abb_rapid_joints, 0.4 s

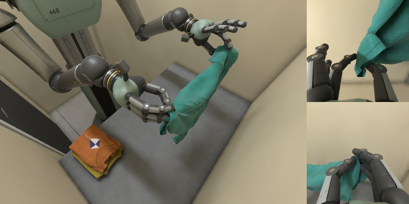R joints 15 -7 -24 114 12 -44 81, 686 -10 484, 96 27 -8, 27 -96 1, 0, tips 0 -11 144, 23 -4 145, 0 6 149, -23 0 145. L joints 0 18 13 128 -21 -39 32, 631 320 476, 100 -4 -6, -6 -1 -100, 0, tips 0 8 146, 23 -78 145, 0 -9 149, -23 -78 145. Torso joints 907. Base. Camera 808 -147 785, -44 36 -82, 65 76 -2
T_ROB_R: MoveAbsJ [14.7,-7.3,-23.5,113.9,12.2,-43.8,81.3], vmax, fine, tool0;
T_ROB_R: g_MoveTo 0.0;
T_ROB_R: Set_thumb [0.0,-11.2,143.9];
T_ROB_R: Set_index [23.0,-3.8,144.6];
T_ROB_R: Set_middle [0.0,6.2,149.2];
T_ROB_R: Set_ring [-23.0,-0.5,144.7];
T_ROB_L: MoveAbsJ [-0.1,18.5,13.2,128.3,-21.4,-38.8,32.0], vmax, fine, tool0;
T_ROB_L: g_MoveTo 0.0;
T_ROB_L: Set_thumb [0.0,8.3,146.1];
T_ROB_L: Set_index [23.0,-78.0,145.2];
T_ROB_L: Set_middle [0.0,-8.7,148.7];
T_ROB_L: Set_ring [-23.0,-77.7,144.9];
Set_torso [906.7];
Set_base [0.0,0.0,0.0];

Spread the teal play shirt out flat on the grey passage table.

T_ROB_R: MoveAbsJ [11.7,-5.4,-20.8,111.4,6.9,-40.8,85.0], vmax, fine, tool0;
T_ROB_R: Set_thumb [0.0,-6.8,142.1];
T_ROB_R: Set_index [23.0,-3.6,144.6];
T_ROB_R: Set_middle [0.0,-3.7,144.7];
T_ROB_R: Set_ring [-23.0,-1.2,144.3];
T_ROB_L: MoveAbsJ [1.4,17.1,10.6,129.0,-19.5,-40.7,29.3], vmax, fine, tool0;
T_ROB_L: Set_thumb [0.0,-9.9,136.7];
T_ROB_L: Set_index [23.0,-77.9,145.2];
T_ROB_L: Set_middle [0.0,20.2,133.0];
T_ROB_L: Set_ring [-23.0,-77.8,144.9];
Set_base [-0.1,0.0,0.0];
